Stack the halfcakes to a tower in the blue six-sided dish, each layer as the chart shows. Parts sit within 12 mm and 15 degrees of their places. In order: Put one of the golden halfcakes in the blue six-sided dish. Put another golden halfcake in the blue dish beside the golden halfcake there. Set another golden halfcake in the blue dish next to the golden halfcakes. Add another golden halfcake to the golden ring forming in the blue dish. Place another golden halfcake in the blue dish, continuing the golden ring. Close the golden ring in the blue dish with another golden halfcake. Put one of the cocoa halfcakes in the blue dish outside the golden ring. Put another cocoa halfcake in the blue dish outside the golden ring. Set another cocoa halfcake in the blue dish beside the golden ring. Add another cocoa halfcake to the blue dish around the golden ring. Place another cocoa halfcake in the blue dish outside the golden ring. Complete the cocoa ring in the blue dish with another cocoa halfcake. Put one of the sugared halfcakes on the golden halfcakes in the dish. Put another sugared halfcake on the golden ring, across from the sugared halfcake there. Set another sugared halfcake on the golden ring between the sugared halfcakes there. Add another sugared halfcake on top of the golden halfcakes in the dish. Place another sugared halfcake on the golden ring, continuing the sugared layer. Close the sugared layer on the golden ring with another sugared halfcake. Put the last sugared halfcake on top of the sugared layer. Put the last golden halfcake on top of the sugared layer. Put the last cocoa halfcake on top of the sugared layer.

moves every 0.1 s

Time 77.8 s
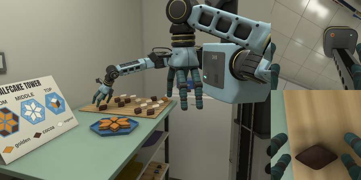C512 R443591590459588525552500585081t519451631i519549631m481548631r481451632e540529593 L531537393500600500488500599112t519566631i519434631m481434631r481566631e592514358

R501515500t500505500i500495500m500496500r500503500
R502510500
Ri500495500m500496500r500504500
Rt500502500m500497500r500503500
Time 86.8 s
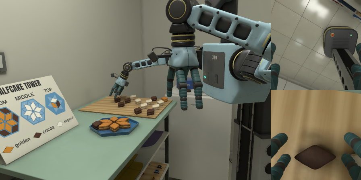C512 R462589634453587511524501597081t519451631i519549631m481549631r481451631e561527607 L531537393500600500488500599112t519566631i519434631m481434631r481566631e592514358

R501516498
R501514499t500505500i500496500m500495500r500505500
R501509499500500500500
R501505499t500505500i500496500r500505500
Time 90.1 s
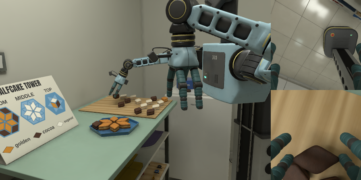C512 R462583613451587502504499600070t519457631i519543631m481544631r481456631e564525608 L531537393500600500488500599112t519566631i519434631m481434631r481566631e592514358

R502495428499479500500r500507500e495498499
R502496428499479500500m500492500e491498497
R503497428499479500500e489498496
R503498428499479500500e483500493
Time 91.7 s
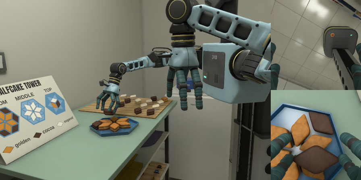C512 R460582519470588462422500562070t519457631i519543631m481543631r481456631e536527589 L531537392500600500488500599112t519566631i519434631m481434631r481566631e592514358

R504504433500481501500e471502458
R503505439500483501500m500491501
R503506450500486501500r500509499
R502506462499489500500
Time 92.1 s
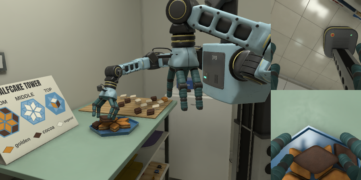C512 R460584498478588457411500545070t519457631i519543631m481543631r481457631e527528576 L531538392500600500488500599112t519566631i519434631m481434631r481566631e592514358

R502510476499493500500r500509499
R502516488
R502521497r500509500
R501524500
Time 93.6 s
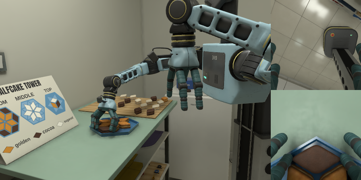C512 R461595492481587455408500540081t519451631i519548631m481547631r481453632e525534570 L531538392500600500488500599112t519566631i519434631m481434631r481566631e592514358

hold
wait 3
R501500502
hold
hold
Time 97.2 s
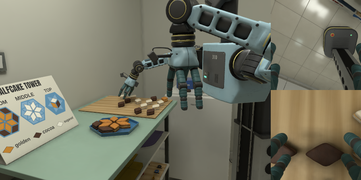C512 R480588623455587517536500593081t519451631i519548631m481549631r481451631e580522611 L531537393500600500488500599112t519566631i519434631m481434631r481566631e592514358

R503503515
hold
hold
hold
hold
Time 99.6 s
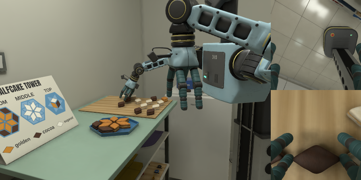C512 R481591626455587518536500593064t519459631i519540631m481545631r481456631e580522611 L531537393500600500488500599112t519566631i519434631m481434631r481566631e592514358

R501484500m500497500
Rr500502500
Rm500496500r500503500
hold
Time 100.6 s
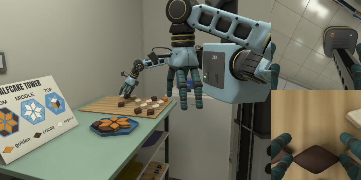C512 R481585623455587518537500593069t519457631i519542631m481544631r481455631e581523612 L531537393500600500488500599112t519566631i519434631m481434631r481566631e592514358

R503490452500506500500r500505500
R503491442500507500500m500494500r500506500
R503493435500508500500
R503494431500509500500
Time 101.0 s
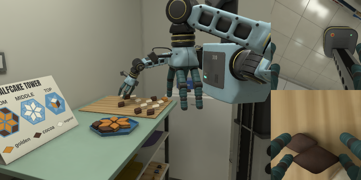C512 R481583606457587522544500590069t519457631i519543631m481544631r481456631e579523611 L531537393500600500488500599112t519566631i519434631m481434631r481566631e592514358

R503495430500509500500
R504496430500509500500m500494500r500507501
R504497430499509500500
R504498430499509500500m500493500e455503485
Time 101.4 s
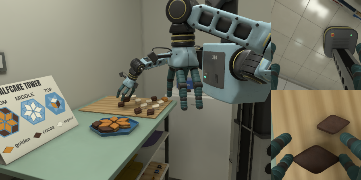C512 R481581584459587526553500585069t519457631i519543631m481544631r481456631e568524609 L531537393500600500488500599112t519566631i519434631m481434631r481566631e592514358

R504498430499509500500r500507500
R504498431500509500500
R504499430500509500500
R504500430500509500500
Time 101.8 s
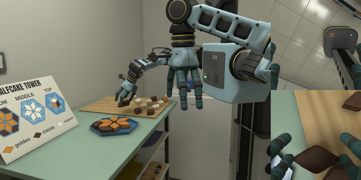C512 R481581561462587530562500579069t519457631i519543631m481544631r481456631e552525602 L531537393500600500488500599112t519566631i519434631m481434631r481566631e592513358

R504500430500509500500m500492500
R504500431500508500500
R504501431500508500500r500507499e454504446
R504502431499508500500
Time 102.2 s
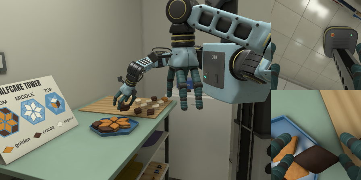C512 R481581541465587534569500573069t519457631i519543631m481544631r481456631e535528588 L531538392500600500488500599112t519566631i519434631m481434631r481566631e592513358

R504503430499509500500
R505503430499509500500r500508500
R505504434500508500500m500491500e474498434
R504505441500507500500e481495440
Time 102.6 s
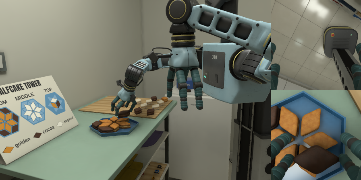C512 R481583515469587537576499564069t519457631i519543631m481544631r481457631e523529567 L531538392500600500488500599112t519566631i519434631m481434631r481566631e592513358

R503506452500505501500
R503507464499504501500
R502511477
R502517489
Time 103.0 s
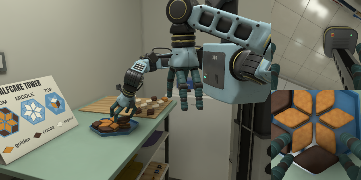C512 R482585501471587539580499560069t519457631i519543631m481544631r481456631e519529553 L531538392500600500488500599112t519566631i519434631m481434631r481566631e592514358

R501522497m500491500
R501523501
R501521501
R501516501r500509500
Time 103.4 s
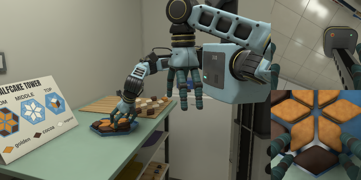C512 R481592500471587539580500560069t519457631i519543631m481543631r481456631e519532551 L531538392500600500488500599112t519566631i519434631m481434631r481566631e592514358

R501510501t500494500i500507500m500497501r500502501
R501504501m500499501r500501501
Ri500505500m500499501r500500501
Rm500500501r500500501
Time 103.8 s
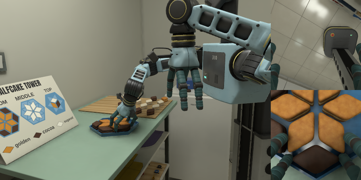C512 R482595500471587539580500560081t519451631i519548631m481545632r481454632e519533551 L531538392500600500488500599112t519566631i519434631m481434631r481566631e592514358

Rm500501500r500499501
hold
Rm500502499r500499500
Rm500503499r500498499
hold
Rm500502500r500498499
hold
Rm500501500
R501500502
R501500503
hold
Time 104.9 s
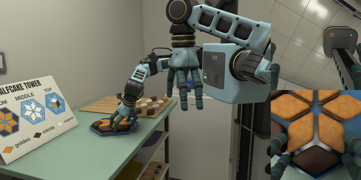C512 R482595500471587539580500560081t519451631i519548631m481549631r481451631e519533551 L531538392500600500488500599112t519566631i519434631m481434631r481566631e592514358

hold
hold
hold
R501492501
R501484503
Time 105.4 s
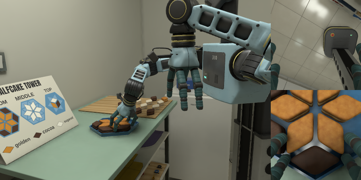C512 R482595501471587539580500560081t519451631i519548631m481549631r481451631e519533552 L531538392500600500488500599112t519566631i519434631m481434631r481566631e592514358

R503476511500497500500
R506474523500493500500
R509478539500488500500
R512483553500485500500
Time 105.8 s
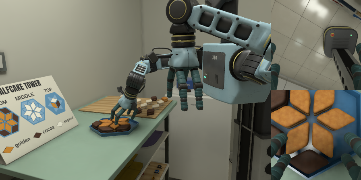C512 R483587506468587537576500565081t519451631i519548631m481549631r481451631e520529560 L531538392500600500488500599112t519566631i519434631m481434631r481566631e592514358

R514489561500482499500
R515493564500482499500
R515496565500481499500
R515498565501481500500
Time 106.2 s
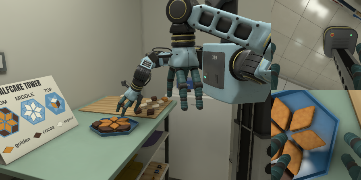C512 R488584526461588529561501579081t519451631i519548631m481549631r481451631e531526582 L531538392500600500488500599112t519566631i519434631m481434631r481566631e592514358

R515499564501481500500
R516501564501482500500
R516503564500483499500
R516505562500483499500
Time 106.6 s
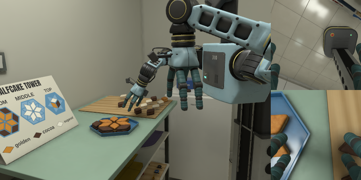C512 R493584546456587520543500590081t519451631i519549631m481549631r481451631e552525602 L531538392500600500488500599112t519566631i519434631m481434631r481566631e592514358

R514507556500486500500
R512508547500489500500
R509509535501493500500
R506508524501495500500
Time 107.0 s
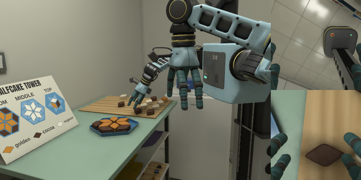C512 R497587562454588514529500596081t519451631i519549631m481549631r481451631e573524610 L531537393500600500488500599112t519566631i519434631m481434631r481566631e592514358

R503505513
hold
hold
hold
hold
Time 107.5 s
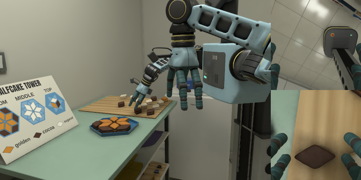C512 R498588566454588513527500596081t519451631i519549631m481549631r481451631e577524611 L531537393500600500488500599112t519566631i519434631m481434631r481566631e592514358

hold
hold
R501500499
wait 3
R501506499500499500500
R501513499500498500500
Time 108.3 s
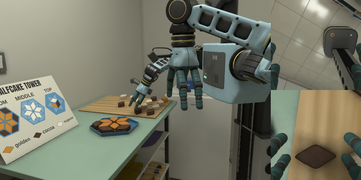C512 R498589565454588513527500596081t519451631i519549631m481549631r481451631e576524611 L531537393500600500488500599112t519566631i519434631m481434631r481566631e592514358

R500516499
R500515500t500505500i500496500m500495500r500505500
R501510500
Ri500496500r500505500
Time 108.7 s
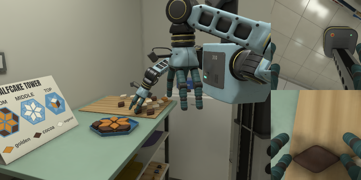C512 R498594565453588513526500597075t519455631i519546631m481546631r481454631e575525611 L531537393500600500488500599112t519566631i519434631m481434631r481566631e592514358

R501502500t500501500i500499500m500499500r500502500
R501499500t500503500i500495500m500493500r500507500
R501492500i500495500
R501483500t500504500i500493500m500492500r500508500
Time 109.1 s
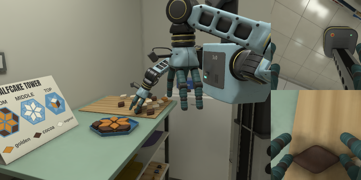C512 R498594565453588513525500597068t519458631i519542631m481545631r481456631e575525611 L531537392500600500488500599112t519566631i519434631m481434631r481566631e592514358

R501478501t500499500i500501500m500498500r500502500
R501478501
R501485500m500498500
Rm500497500
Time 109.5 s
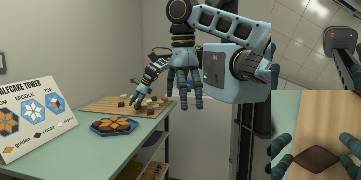C512 R498587565453588513525500597069t519457631i519542631m481545631r481455631e577524611 L531537393500600500488500599112t519566631i519434631m481434631r481566631e592514358

Rr500503500
Rm500496500
hold
Rr500504501
R501496498m500496500
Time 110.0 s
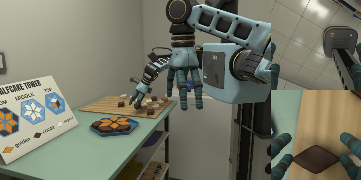C512 R498587565453588513525500597069t519457631i519543631m481545631r481455631e577524611 L531537393500600500488500599112t519566631i519434631m481434631r481566631e592514358

R500492493499498500500m500495501
R498488484499496500500m500495500r500505500
R497487473500493500500
R495488461500491500500m500495500
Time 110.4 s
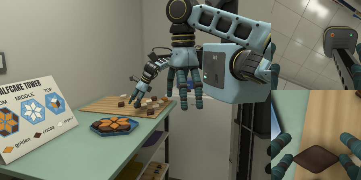C512 R497584561453588510522500598069t519457631i519543631m481544631r481456631e574524611 L531537393500600500488500599112t519566631i519434631m481434631r481566631e592514358

R493490452500489500500r500506500
R492493445500488500500m500494500e453498483 Le500500500
R492496442500487500500e450497479
R492498441500486500500
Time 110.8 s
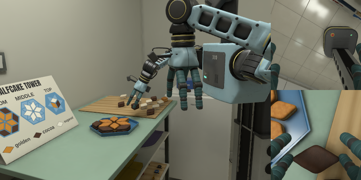C512 R494581544452588505509500600069t519457631i519543631m481544631r481456631e560524606 L531538393500600500488500599112t519566631i519434631m481434631r481566631e592514358

R493501441500486500500
R493503445499487500500m500494500r500507499
R494506450499489500500m500493500
R495508460499491501500
